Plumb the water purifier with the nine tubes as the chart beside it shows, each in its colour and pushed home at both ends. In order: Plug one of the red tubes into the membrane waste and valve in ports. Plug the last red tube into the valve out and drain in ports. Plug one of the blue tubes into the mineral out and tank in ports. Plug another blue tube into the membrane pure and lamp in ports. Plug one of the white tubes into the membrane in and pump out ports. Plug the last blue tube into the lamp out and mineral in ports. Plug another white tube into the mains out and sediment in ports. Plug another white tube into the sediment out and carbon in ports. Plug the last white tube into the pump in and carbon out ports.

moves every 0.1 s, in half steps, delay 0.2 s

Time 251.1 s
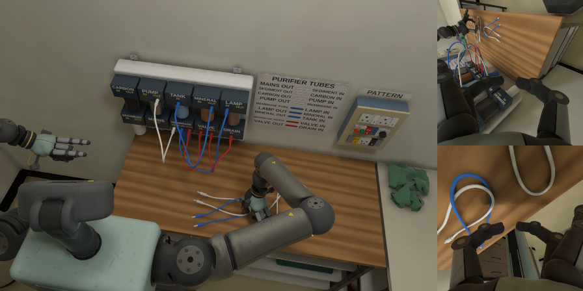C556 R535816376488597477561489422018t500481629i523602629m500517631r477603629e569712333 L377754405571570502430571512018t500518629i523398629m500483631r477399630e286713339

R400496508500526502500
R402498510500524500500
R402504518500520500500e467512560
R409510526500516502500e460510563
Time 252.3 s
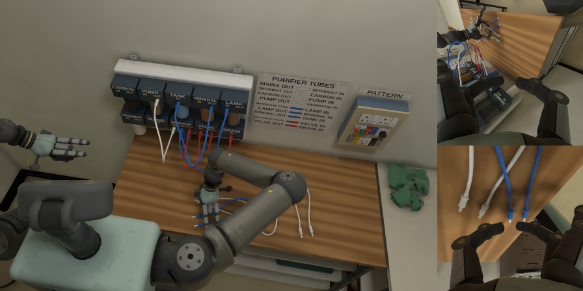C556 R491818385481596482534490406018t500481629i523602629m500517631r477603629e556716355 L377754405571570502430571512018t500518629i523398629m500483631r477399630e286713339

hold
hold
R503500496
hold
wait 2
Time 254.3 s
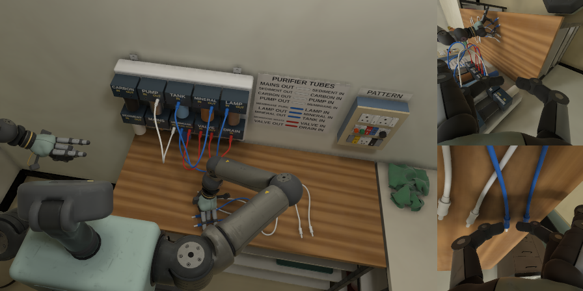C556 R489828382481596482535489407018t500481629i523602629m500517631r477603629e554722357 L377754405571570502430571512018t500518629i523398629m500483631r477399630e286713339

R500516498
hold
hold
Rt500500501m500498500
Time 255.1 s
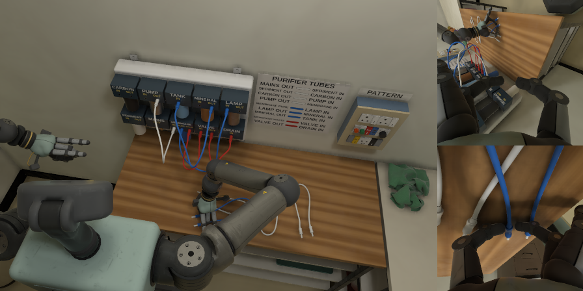C556 R489833382481596482536490407013t500483628i523602629m500514631r477603629e553725357 L377754405571570502430571512018t500518629i523398629m500483631r477399630e286713339

Rt500503501m500495500
Rt500502498i500500501m500494496
Rt500509493i500498502m500482487r500497502
Rt500516488i500494505m500474478r500494505
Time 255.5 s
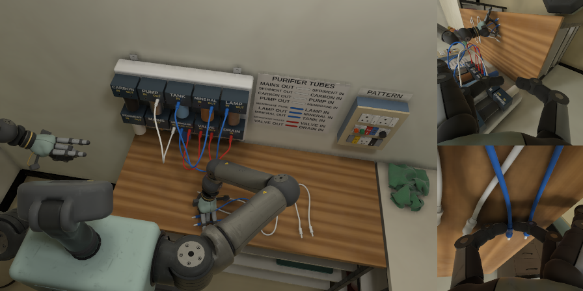C556 R489833382481596482536489407007t500486629i523602629m500511632r477603629e553725357 L377754405571570502430571512018t500518629i523398629m500483631r477399630e286713339

Rt500519486i500494505m500471475r500494505
Rt500519487i500494505m500471476r500494505
Rt500518488i500494505r500494505
Ri500493505r500493505
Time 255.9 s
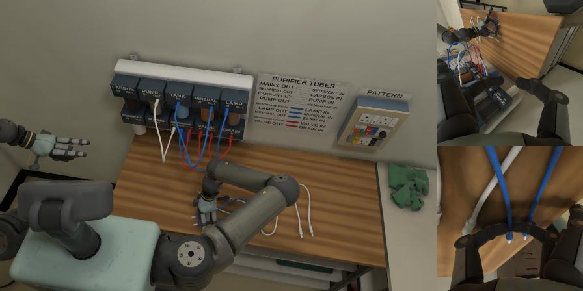C556 R489833382481596481536489407004t500488627i523597633m500509629r477597634e553725357 L377754405571570502430571512018t500518629i523398629m500483631r477399630e286713339

Rt500518488i500493504r500494504
Ri500493504m500470476
Rt500518487i500493504r500496502
Ri500493504m500470475r500496502
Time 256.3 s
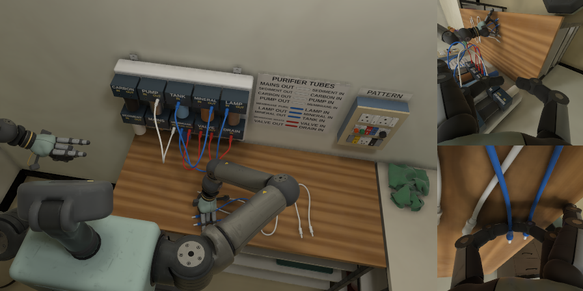C556 R489833382481596481536489407003t500488627i523590638m500510630r477589640e553725358 L377754405571570502430571512018t500518629i523398629m500483631r477399630e286713339

Rt500519487i500493504r500495503
Ri500493504r500495503
hold
hold
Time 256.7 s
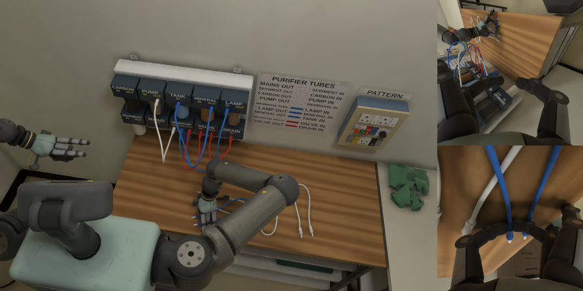C556 R489833382481596481536488407003t500488628i523589639m500509630r477584642e553725358 L377754405571570502430571512018t500518629i523398629m500483631r477399630e286713339

hold
R500476498 L504502501494498499500t500504500m500497500
R507448497 L505506503490496498500t500505500m500495500
R534430493t500518487i500493504m500471476 L507508504486494497500m500496500
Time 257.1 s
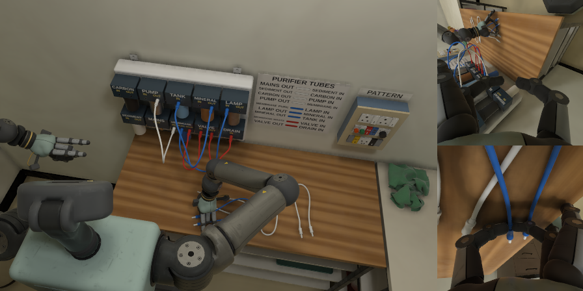C556 R489833382482596481536488407003t500489628i523587640m500510630r477581644e553725358 L377754405571570502430571512018t500518629i523398629m500483631r477399630e286713339

R560424488502502500500t500515490i500493503m500474481r500498501e543452452 L511510504482494496500
R566420508500510500500t500512493i500493503m500479486r500497501e535448452 L511512506482492498500
R561420529498520502500r500499500 L511512508482492498500
R549422549496526501500t500514491i500499501m500476483r500499500 L510512510482492496500
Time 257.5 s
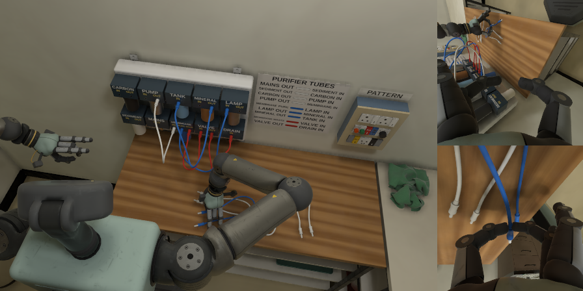C556 R498817381481597483534490406003t500488628i523578645m500509631r477581645e559717350 L379756407573568497432573500026t500523628i523398629m500478631r477399630e287711342

R539420559496530501500r500498500 L511516508480492496500
R532416564496532499500t500512493m500480486r500497501e497454504 L508512510482492496500
R530418561496534499500t500509495m500484490e487444512 L509512508482492496500
R529414555496534499500i500500499e486438509 L509512508482492496500
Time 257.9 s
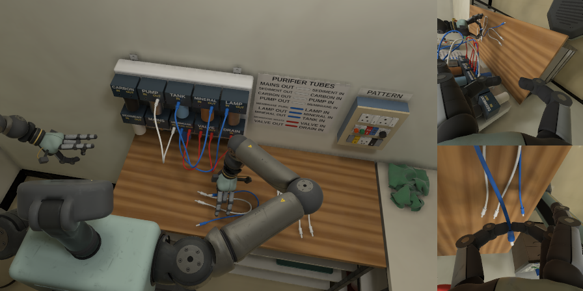C556 R508799393476596485514488402002t500489628i523576646m500508631r477578645e563708345 L381759409575566492434573485027t500523628i523398629m500478631r477399630e289707347

R528410551498536502500i500501499e485436505 L509512506480492498500
R524412540498536502500t500511494m500482488r500501500e488444498 L509512508482492498500
R522408533496536499500t500511493e489446496 L511512508482492496500
R518408522496536499500t500513492m500480486e489450492 L509512508482490496500
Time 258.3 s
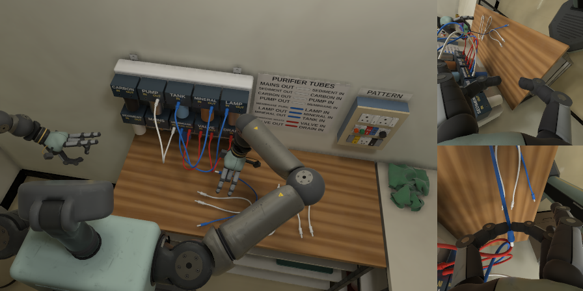C556 R514780405472595489487485402002t500488629i523576646m500508631r477576646e561695345 L383762412577563487437572471027t500523628i523398629m500478631r477399630e290706351

R513410515496536499500t500515490m500477482e488448487 L509512508482490496500
R512410511496538501500t500517488i500501500m500474479e490448481 L509512506482492496500
R511408508496538501500t500518487m500472477e485444483 L509514508480492498500
R511410506496536499500t500519485m500470473e485450485 L509512508480492498500
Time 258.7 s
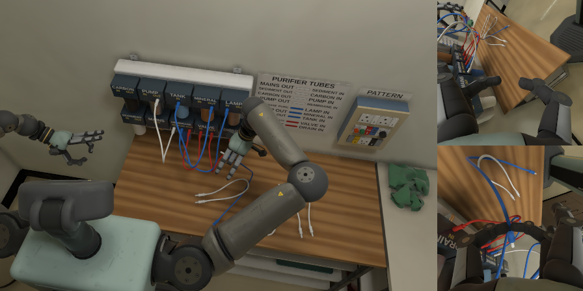C556 R517760410470595495460482410000t500489628i523577645m500508630r477578646e559684342 L385765414580558484441568457027t500523628i523398629m500478631r477399630e292705355

R509410508496536499500e481450484 L511512508482492496500
R509410508496536501500m500470474e479452485 L511512508482492496500
R509410506498536502500t500516489i500498500m500474479r500499500e474448486 L508512510482492496500
R509410506496536499500t500513491i500496501m500478484r500497501e466442485 L509512508482492496500
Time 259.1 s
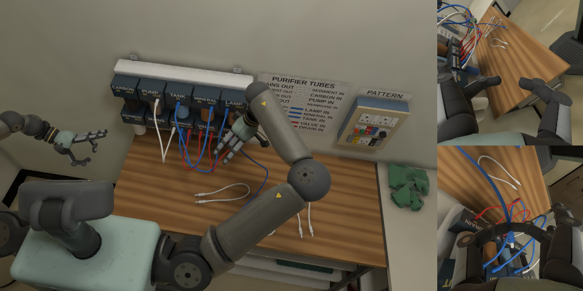C556 R519740412469595501436480426000t500490628i523578645m500507630r477578646e556672338 L387768416582554480445562444027t500523628i523398629m500478631r477399630e294705360

R511410506496536499500t500510494i500495502m500482489r500496501e461444490 L509514508482492496500
R509410506496536501500t500511493i500499501m500481487r500498501e462452496 L509512508482492496500
R507410506496536501500t500514491i500501500m500478484r500501500e456450495 L509512508482492498500
R502414500496538499500t500516489i500503499m500475480r500502499e455450491 L509512508482492498500
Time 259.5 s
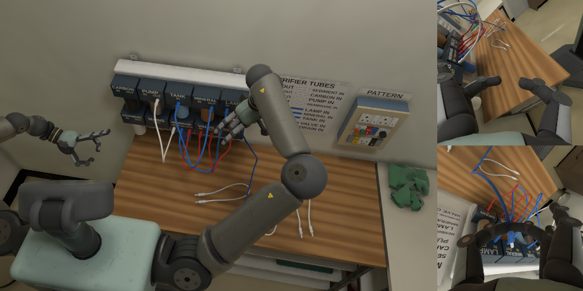C556 R522721414469595508418478447000t500490629i523574647m500507631r477574646e550660333 L389771419584548477451555433027t500523628i523398629m500478631r477399630e297706364

R489424492498536500500t500518487m500473477r500502499e461456484 L509512508482490496500
R466436475498536502500t500519485i500502499m500470474r500502499e481470474 L509512508480490496500
R446450456496536501500t500520484m500469472 L509512506480492496500
R430466444496534499500 L511512506482492496500
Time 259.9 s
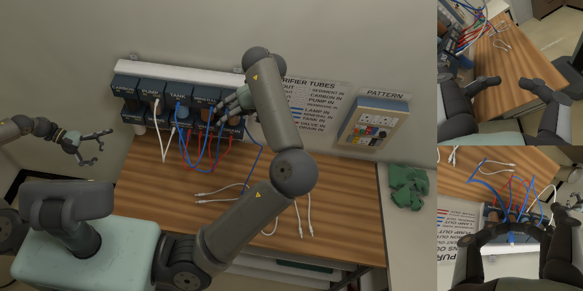C556 R520703414472595514407476473000t500490629i523576646m500507631r477576646e542650330 L391775421587543477456545422027t500523628i523398629m500478631r477399630e298708367

R419480438498532502500 L511512508482492496500
R411484436498532502500 L511514508482492498500
R410482444496534501500e497492483 L511514508482492498500
R407480464495536503500e474472488 L509514508482492496500
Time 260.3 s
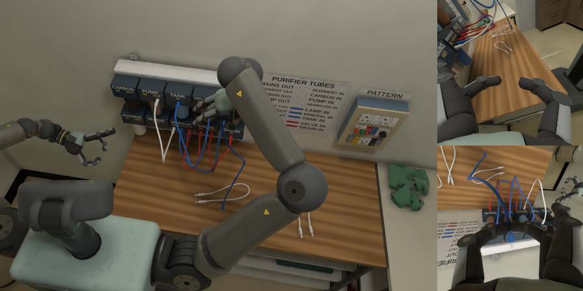C556 R504696402476595519403476498000t500490629i523577646m500507631r477577645e545649321 L392777423589537476462534414027t500523628i523398629m500478631r477399630e300712370

R407482485495536503500e458468506 L506512509482490496500
R410482508496538501500e446468532 L508514510480490496500
R414482529496538501500e437470548 L509512508480492496500
R419482546497536504500e425472558 L511512508482492498500
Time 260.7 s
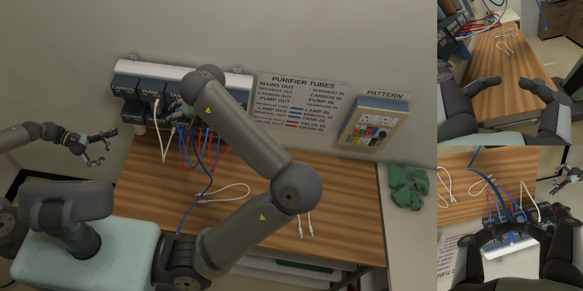C556 R484693396481596522406476525000t500490629i523577645m500507631r477577645e540645319 L394781425592532477469522408027t500523628i523398629m500478631r477399630e302716372

R421482557497536504500e412474559 L511512508482492498500
R425482566497536504500e395470552 L511512506482492496500
R430482573498536502500e385476552 L509512506482492496500
R435484578498534502500e377492558 L509512506482492496500
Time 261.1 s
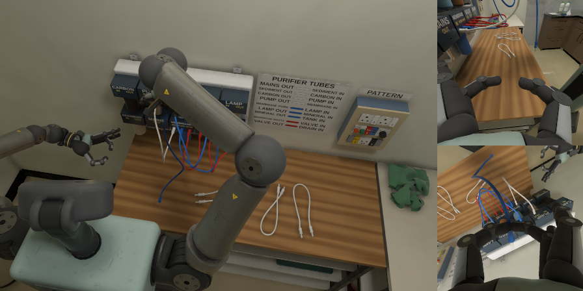C556 R466689408487596523417476551000t500490629i523577645m500507631r477577645e524638330 L396784428594526478474509404027t500523628i523398629m500478631r477399630e304720374

R440486579498530502500e374502555 L511512508482492496500
R456488564500524500500e394506537 L509510506486494499500
R473490541502516500500e428508524 L505504503490496500500
R492492519 L507500497
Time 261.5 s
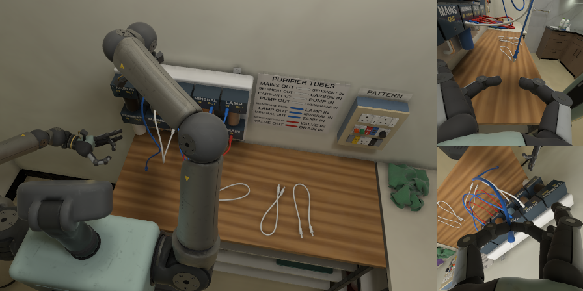C556 R451686426492597523432478570000t500490629i523577645m500507631r477577645e496635341 L398787430596521480480497402027t500523628i523398629m500478631r477399630e305726375

R504496503 L505498495500498500500
R505498497
Rt500517487i500499500m500473477r500499500
R500498498500502500500t500514490i500496502m500477482r500496502
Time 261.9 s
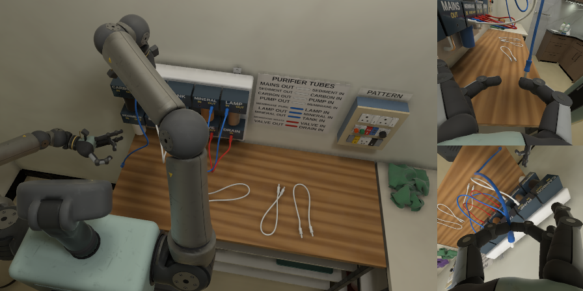C556 R449685430493597524436477573000t500490629i523577645m500507631r477577645e487636344 L399787430596520481482494402027t500523628i523398629m500478631r477399630e306727375

Rt500511493i500496502m500482488r500495502
Rt500510494i500499501m500483489r500498501
Ri500501499r500501499
hold
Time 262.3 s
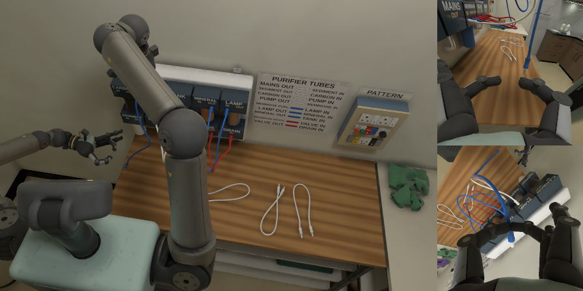C556 R448685430493597524437477574000t500490629i523574647m500507631r477573647e486636344 L398787431596520481482494402027t500523628i523398629m500478631r477399630e306727375

R504500493i500503499r500503499
R504500493
R505498495
hold
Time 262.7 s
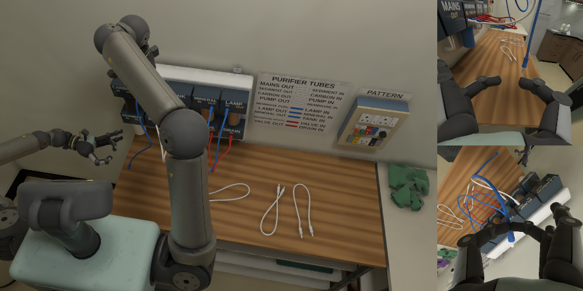C556 R449685430493597525437477574000t500490629i523576646m500507631r477576646e487636344 L399787430596520481482494402027t500523628i523398629m500478631r477399630e306727375

hold
hold
hold
hold
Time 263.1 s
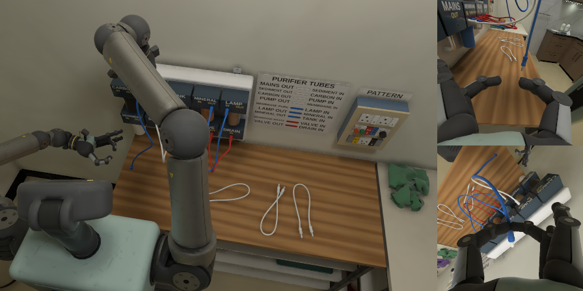C556 R449685430493597525437477574000t500490629i523577646m500507631r477577646e487636344 L399787431596520481482494402027t500523628i523398629m500478631r477399630e306727375

hold
hold
hold
hold
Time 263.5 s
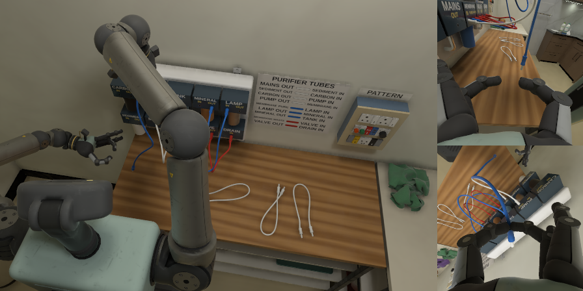C556 R449685430493597525437477574000t500490629i523577646m500507631r477577646e487636344 L399787431596520481482494402027t500523628i523398629m500478631r477399630e306727375

hold
hold
hold
hold
